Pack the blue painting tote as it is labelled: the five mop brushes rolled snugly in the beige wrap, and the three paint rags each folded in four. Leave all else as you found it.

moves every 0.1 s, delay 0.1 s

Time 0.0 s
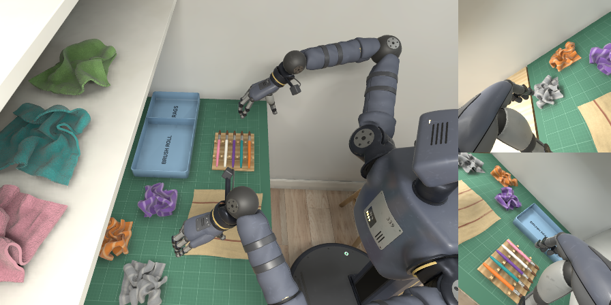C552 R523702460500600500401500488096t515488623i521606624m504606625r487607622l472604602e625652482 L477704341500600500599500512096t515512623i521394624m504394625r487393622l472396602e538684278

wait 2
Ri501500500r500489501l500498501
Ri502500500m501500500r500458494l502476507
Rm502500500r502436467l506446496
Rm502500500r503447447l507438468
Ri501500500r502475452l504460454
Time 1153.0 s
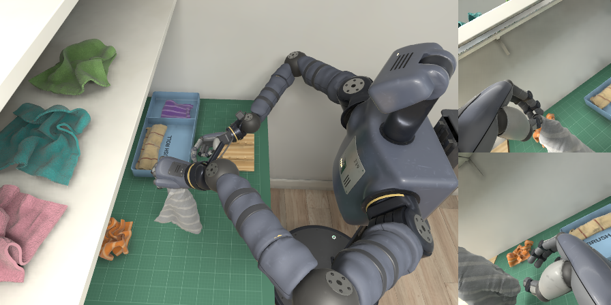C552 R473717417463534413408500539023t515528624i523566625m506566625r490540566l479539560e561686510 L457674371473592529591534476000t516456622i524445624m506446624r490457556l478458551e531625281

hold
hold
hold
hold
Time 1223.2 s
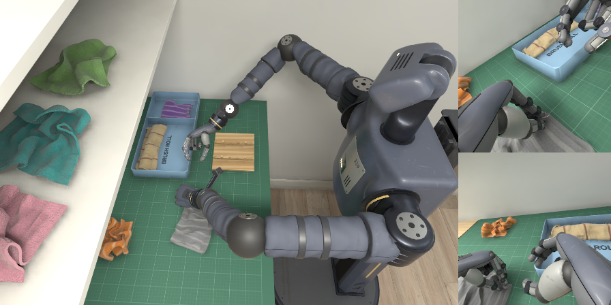C552 R466736436489564424401500514029t515525624i524569625m506569625r491540566l479539559e552667508 L463758407509595530591505458000t515464626i524450626m507449627r490460559l479460553e506664325

L500497500
L500495501r499499499l500499499e500499497
L501494501l500499499e500500496
L501493500r499499499e500499495
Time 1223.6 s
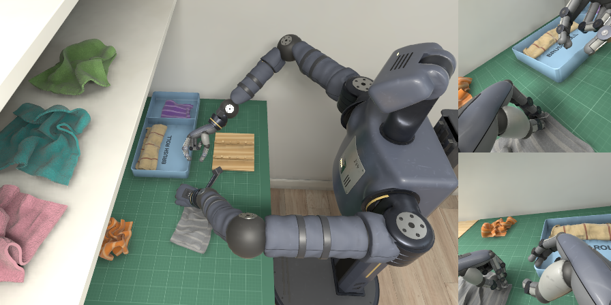C552 R466736436489564424401500514029t515525624i524569625m506569625r491540566l479539559e552667508 L463757407509595530591505458000t515464626i524450626m507448627r490459557l479459552e506663325

L501492500501499500500r500498499e500500493
L502491501502497500500e500503491
L504491501502497500500e501504487
L504490501502496501500e500504487
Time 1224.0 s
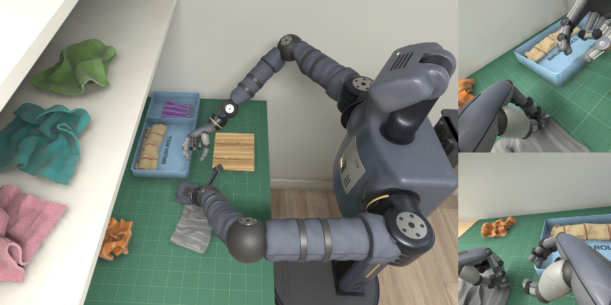C552 R466736436489564424401500514029t515525624i524569625m506569625r491540566l479539559e552667508 L463754407508595532592506460000t515464626i524450626m507449627r490457556l478458551e506663322

L503490500502496501500e501506488
L503491501503496500500e501508489
L503491501503496500500e501508490
L504490501502496500500e501506491
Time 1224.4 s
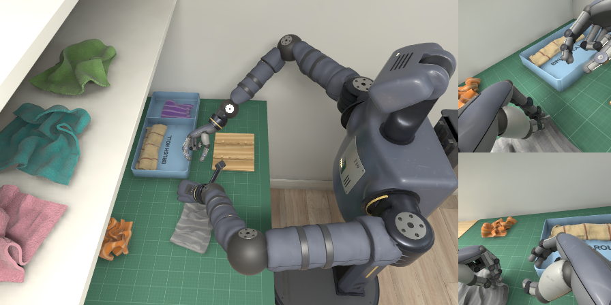C552 R466736436489564424401500514029t515525624i524569625m506569625r491540566l479539559e552667508 L465750408505593535594508466000t515464626i524450626m507449627r490457556l478458551e507666317

L504490500502496500500e501503493
L503493500
L501497500501499500500
hold
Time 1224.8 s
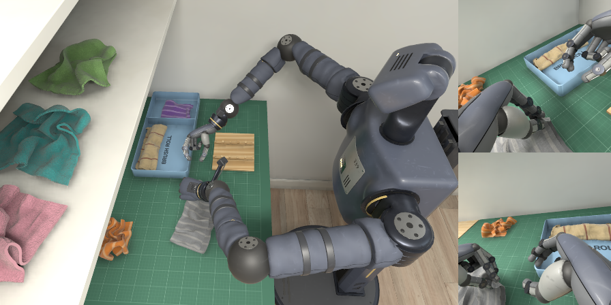C552 R466736436489564424401500514029t515525624i524569625m506569625r491540566l479539559e552667508 L466746408503592538595509471000t515464626i524450626m507449627r490457556l478458551e507667313

hold
L500499500
L502496501502499500500
L504493501503498499500
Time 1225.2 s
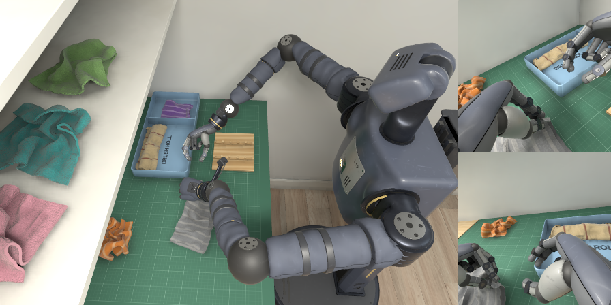C552 R466736436489564424401500514029t515525624i524569625m506569625r491540566l479539559e552667508 L466746408503592538595509471000t515464626i524450626m507449627r490457556l478458551e507667313

L506492501504497499500
L506491501504497499500
L506492501504497499500
L506492502504497499500
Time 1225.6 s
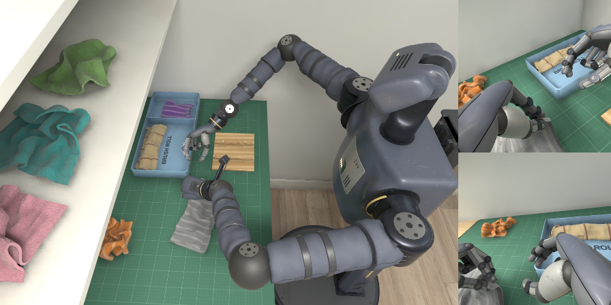C552 R466736436489564424401500514029t515525624i524569625m506569625r491540566l479539559e552667508 L468743409503590543597509475000t515464626i524450626m507449627r490457556l478458551e508668310

L506493502504497499500
L507493502504497499500
L507493501504498500500
L507493501504498500500
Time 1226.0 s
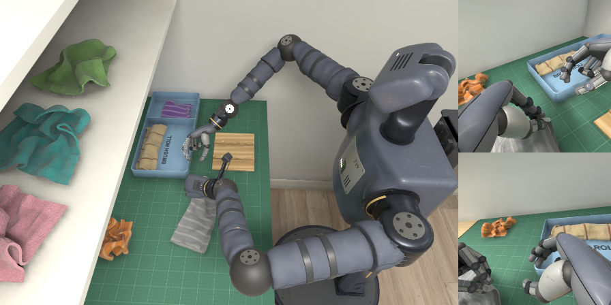C552 R466736436489564424401500514029t515525624i524569625m506569625r491540566l479539559e552667508 L471739410502587549598509480000t515464626i524450626m507449627r490457556l478458551e508670308

L507493501503497499500
L507494501503497499500
L505496501e500499500
hold
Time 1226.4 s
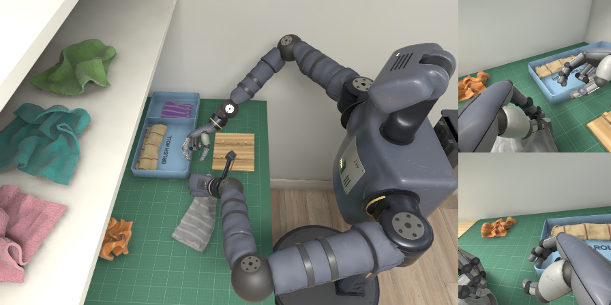C552 R466736436489564424401500514029t515525624i524569625m506569625r491540566l479539559e552667508 L474736410501585553598509485000t515464626i524450626m507449627r490457556l478458551e509672305

hold
L500500500
hold
R501500499499501500500t500499500m500501500
R507504495495503499500
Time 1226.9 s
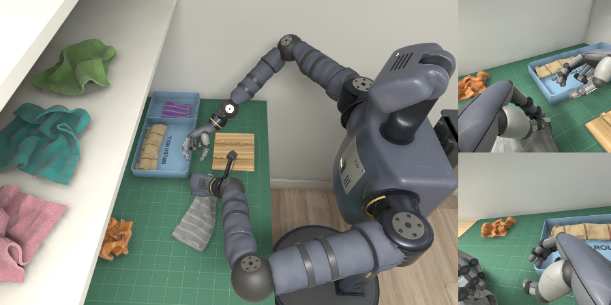C552 R466736436489564424401500514029t515525624i524569625m506569625r491540566l479539559e552667508 L474736410501584554598509485000t515464626i524450626m507449627r490457556l478458551e509671305

R513507490492505498500i500501500
R515509488491506497500t500499500
R515509488490506497500t500499500m500501500
R515509488490506497500
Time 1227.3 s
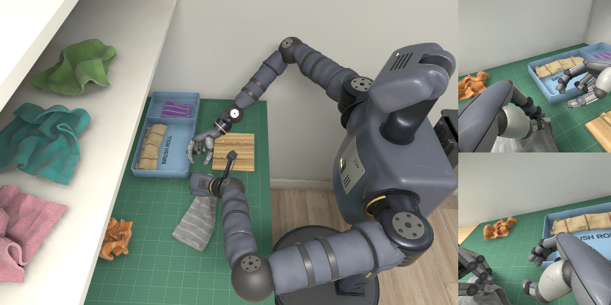C552 R470738432486557419402504520031t515524624i524570625m506570625r491540566l479539559e554671509 L474736411501584554598509485000t515464626i524450626m507449627r490457556l478458551e509671305

R515509489490506497500t500499500i500501500
R515508488490506497500
R515509488491506497500t500499500
R512508488492506498500
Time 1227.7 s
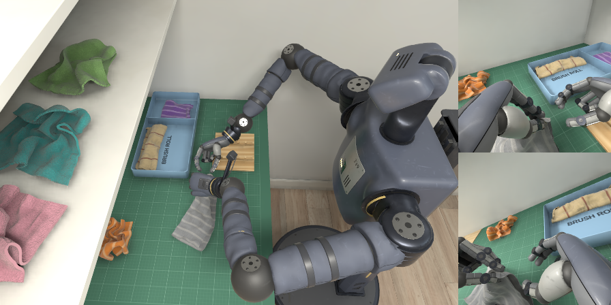C552 R476742427481545413405512527032t515523624i524571625m506571625r491540566l479539559e558678510 L474736410501584554598509485000t515464626i524450626m507449627r490457556l478458551e509671305

R508507488494505498500
R504506488496502499500
R500505489
R498504491500500500500
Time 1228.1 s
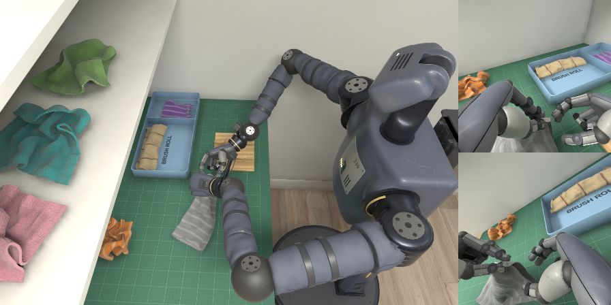C552 R480745422476537410407518532033t515523624i524571625m506571625r491540566l479539559e558683509 L474736410500584554598509485000t515464626i524450626m507449627r490457556l478458551e509671305

R499504492
R499502495
hold
hold
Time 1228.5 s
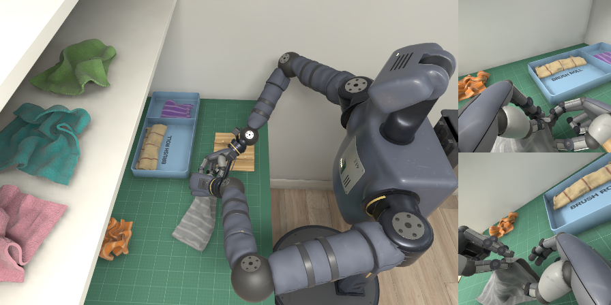C552 R479746418476537410407518532033t515523624i524571625m506571625r491540566l479539559e555685507 L474736410501584554598509485000t515464626i524450626m507449627r490457556l478458551e509671305

R500500499
R499501496i500499500
R499502494i500501500
R498502493t501505499i500498500m500497499
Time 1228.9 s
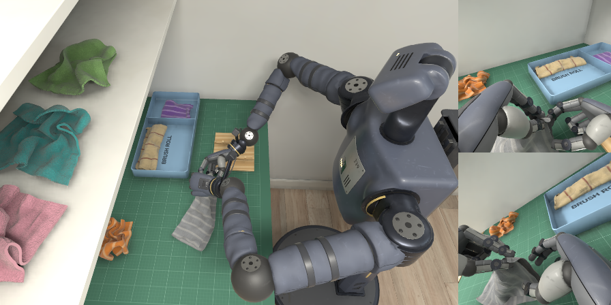C552 R479747417476537410407518532033t515523624i524571625m506571625r491540566l479539559e554685506 L474736410501584554598509485000t515464626i524450626m507449627r490457556l478458551e509671305

R498503493t500502500m500498500
R498503492t501508499i500496500m500496499r499500499
R498503492t500500501i500498500m500499500r499500500
R498502492t500505499i500497499m500497499
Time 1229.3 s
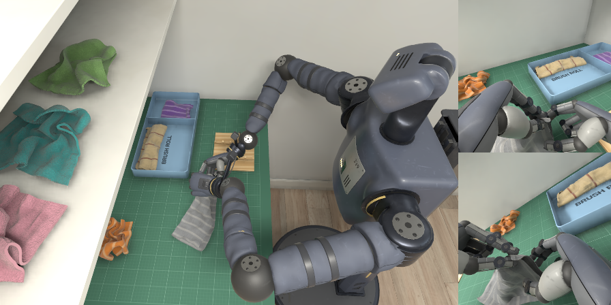C552 R478748414476537410407518532025t516528624i524568625m506568625r490540566l479539559e552686504 L474736410501584554598509485000t515464626i524450626m507449627r490457556l478458551e509671305

R498502493t499497501i500501500m500501501
R499501495i500501501
Ri500501501
hold
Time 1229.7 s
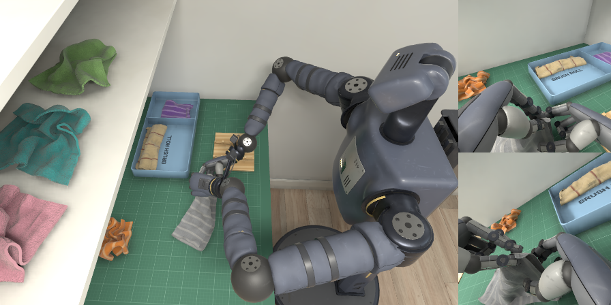C552 R477749412476537410407518532027t515526624i524569626m506568625r490540566l479539559e549687503 L474736410501584554598509485000t515464626i524450626m507449627r490457556l478458551e509671305

hold
Rt500505500i500495500m500495500
Rt500506500i500494500
Rt500506500i500494500m500494500
Rt500505500i500494500m500494500
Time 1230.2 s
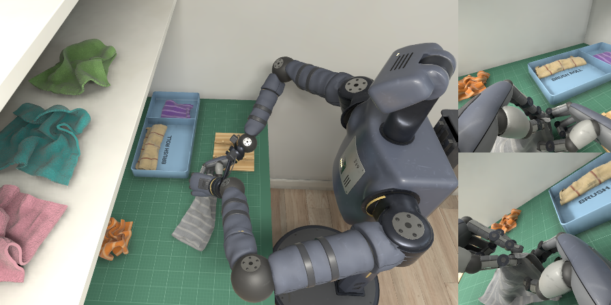C552 R477748412476537410407518532019t515530625i524564626m506564626r490540566l479539559e549687503 L474736410501584554598509485000t515464626i524450626m507449627r490457556l478458551e509671305

Rt500505500i500494500m500494500
Rt500505500i500494500m500494500
Rt500505500i500493500m500494500
Rt500505500i500493500m500494500
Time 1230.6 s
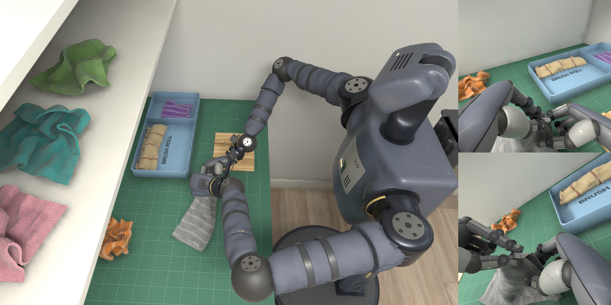C552 R477748412476537410407518532006t515536625i524557626m506557626r490540566l479539559e549687503 L474736410501584554598509485000t515464626i524450626m507449627r490457556l478458551e509671305

Rt500505500i500493500m500494500
Rt500505499i500493498m500494499
Rt500507499m500493499
Rt500506498i499496499m500497498
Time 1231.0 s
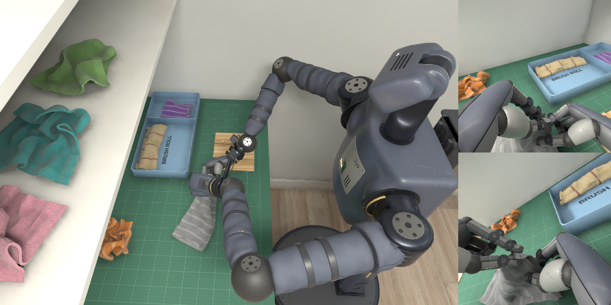C552 R477748412476537410407518532000t515537625i525550626m507552627r490540566l479539559e549687503 L474736410501584554598509485000t515464626i524450625m507449627r490457556l478458551e509671305

Rt501513496i498495498m499494497r500500499l500500499
Rt502519494i497493497m499492495r500500497l500500497
Rt502520494i497491497
Rr500500497
Rr500500497l501501498
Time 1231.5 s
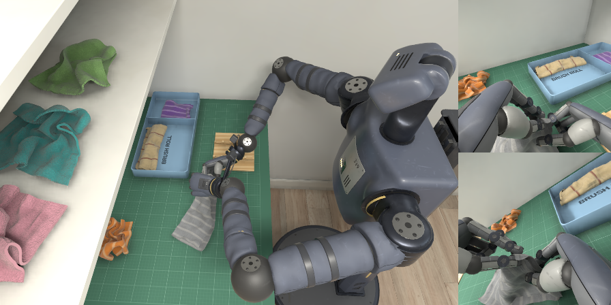C552 R477748412476537410407518532000t515537626i524549625m507551626r490540563l479539557e549687503 L474736410501584554598509485000t515464626i524451625m507450627r490457556l478458551e509671305

Rl501501498
Rr500500497l501501498
Rr500501497l500500498
Rl500500498
Rr500501497l500500498
Rl500501498
Rr500501498 Lt500487496i499502499m499503497r500501502l500501501
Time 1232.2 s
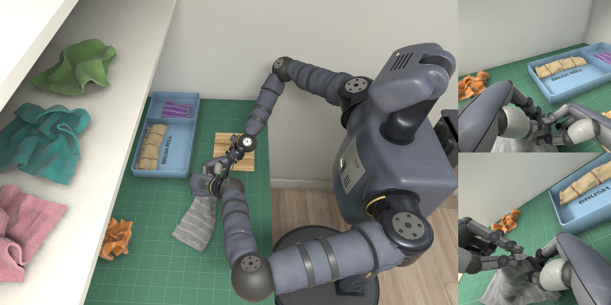C552 R477748412476537410407518532000t515538626i525551626m508551626r490541557l478541552e549687503 L474736410501584554598509485000t515464626i524451625m507450627r490457556l478458551e509671305

Lt500494497i500495500m500497498r500502506l501501503
Rr500502499 Lt500499498i500491501m500494499r500504507l501502507
Li501490501m500494500r500502508l500501505
Li501488500m500495500l500501503
R500500500 Li501493500m500498500l500500502
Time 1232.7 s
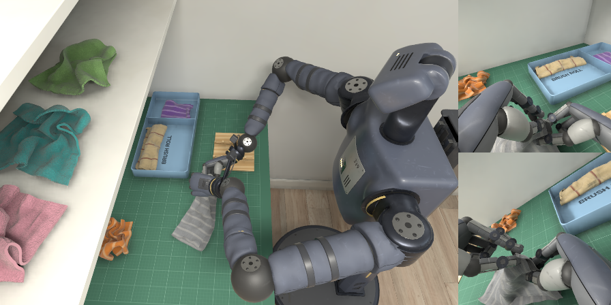C552 R477748412476537410407518532000t514539625i525549625m508551626r490543556l478541551e549687503 L474736411500584554598509485002t515463624i523446627m507445625r490460563l479460556e509671305

Li500500499
Lt500503500i500501499m500498500l500500502
L500499499
hold
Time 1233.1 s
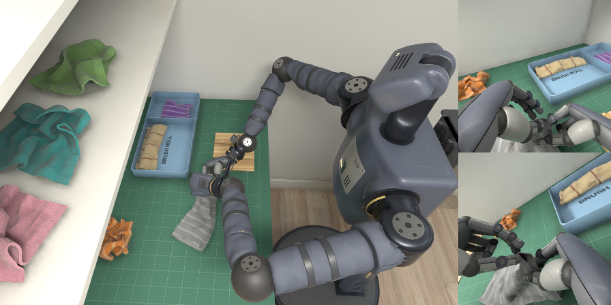C552 R477749412476537410407518532000t514539625i525549625m508551626r490543556l478541551e549687503 L474736410500584554598509485006t515463624i524442626m506442625r490460566l478460558e509671305

hold
Lt500503500i500497500m500497500
hold
L501499499t500504500i500495500m500495500
Lt500503500m500497500
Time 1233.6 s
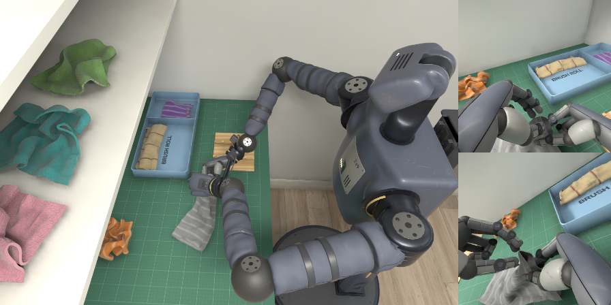C552 R477749412476537410407518532000t514539625i525549625m508551626r490543556l478541551e549687503 L474736410500584554598509485014t515468624i524439625m506439625r490460566l478460559e509671305

L500499499
hold
hold
hold
R500499500500499500500 L500493495500501500500t500501500m500499500
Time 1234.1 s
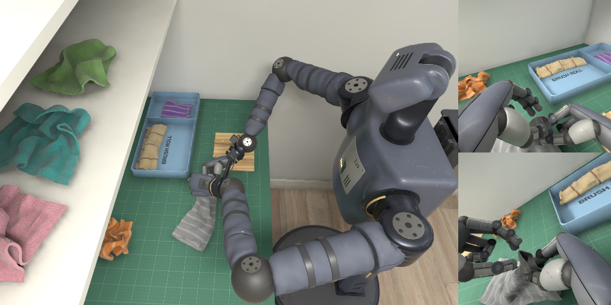C552 R477749412476537410407518532000t514539625i525549625m508551626r490543556l478541551e549687503 L474735410501584554598509485020t515470624i524435625m506436625r490460566l478460559e509671305

R500499500501498501500 L500486489500502501500
R499498500501498501500 L500483486
R499498500501498501500 L500484487500502501500i500499500
R499498500501497502500 L500485486500502501500
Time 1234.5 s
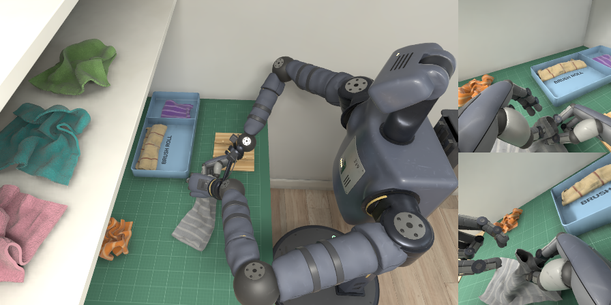C552 R477748412478538410406517530000t514539625i525549625m508551626r490543556l478541551e549687503 L474730405501584554598510483021t515471624i524435625m507435625r490460566l478460559e510667301

R498497500502496503500 L499486485500503501500e506485484
R496494499503494505500 L498488484500504501500e506484486
R495491498504491507500 L498489483499504502500t500501500m500499500
R495490498504490507500 L498490482499504502500
